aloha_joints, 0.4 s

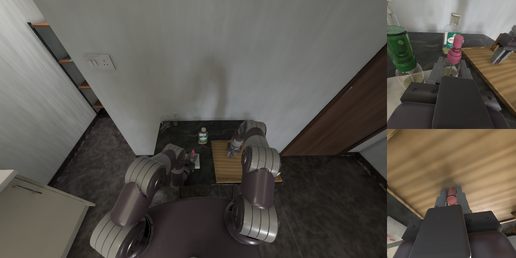R joints 19 61 31 62 0 26 1, 486 -339 25, 1 0 -100, -34 -94 0, 25. L joints -31 65 51 76 0 -91 0, 470 -52 93, 85 -50 -18, -51 -86 0, 39. Torso joints 760. Base. Head -6 49. Camera 21 -10 888, 65 -6 -75, -10 -100 0
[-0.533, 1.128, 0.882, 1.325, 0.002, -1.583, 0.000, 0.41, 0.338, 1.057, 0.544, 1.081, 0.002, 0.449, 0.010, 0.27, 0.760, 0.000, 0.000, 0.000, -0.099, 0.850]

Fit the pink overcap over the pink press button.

[-0.532, 1.128, 0.883, 1.325, 0.001, -1.585, 0.001, 0.30, 0.326, 0.930, 0.560, 1.169, 0.002, 0.471, 0.009, 0.00, 0.760, 0.000, 0.000, 0.000, -0.099, 0.850]
